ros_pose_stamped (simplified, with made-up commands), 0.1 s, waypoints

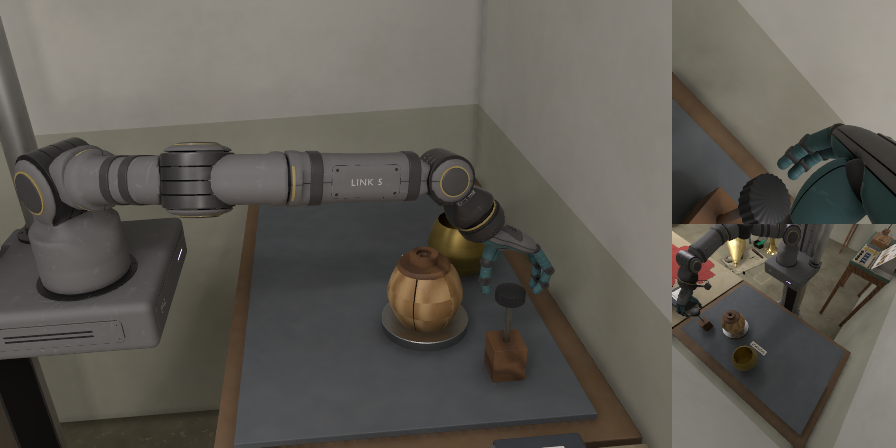R 695 -94 170, 0 0 -100, 100 1 0, 58, tips 13 4 104, 18 74 105, 3 75 105. Base. Camera 425 -871 694, 2 89 -46, 100 -6 -5
pose: {position: {x: 0.6954, y: -0.0941, z: 0.1698}, orientation: {x: -0.704, y: -0.711, z: 0.000, w: 0.001}}
gripper: {position: 0.0581}
thumb: {thumb_x: 0.0126, thumb_y: 0.0038, thumb_z: 0.1045}
index: {index_x: 0.0179, index_y: 0.0742, index_z: 0.1053}
middle: {middle_x: 0.0031, middle_y: 0.0747, middle_z: 0.1052}
base: {forward: 0.0000, left: 0.0000, turn_left: 0.000}

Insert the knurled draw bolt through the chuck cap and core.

pose: {position: {x: 0.6956, y: -0.0940, z: 0.1604}, orientation: {x: -0.705, y: -0.709, z: -0.001, w: 0.001}}
gripper: {position: 0.0498}
thumb: {thumb_x: 0.0126, thumb_y: 0.0088, thumb_z: 0.1045}
index: {index_x: 0.0179, index_y: 0.0692, index_z: 0.1053}
middle: {middle_x: 0.0031, middle_y: 0.0697, middle_z: 0.1052}
base: {forward: 0.0000, left: -0.0005, turn_left: 0.000}
